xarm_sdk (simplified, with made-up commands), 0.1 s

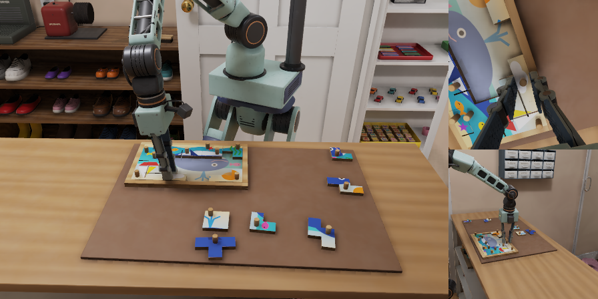R 553 23 50, -4 11 -99, 94 33 0, 24. Base. Camera 1217 507 618, -76 -37 -54, -44 90 0
arm.set_servo_cartesian([553.2, 23.3, 49.8, -179.9, -6.9, 109.2])
arm.set_gripper_position(151)
base.move(0.0, 0.0, 0.0)

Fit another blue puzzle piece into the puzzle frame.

arm.set_servo_cartesian([553.2, 23.3, 58.8, -179.9, -7.0, 109.2])
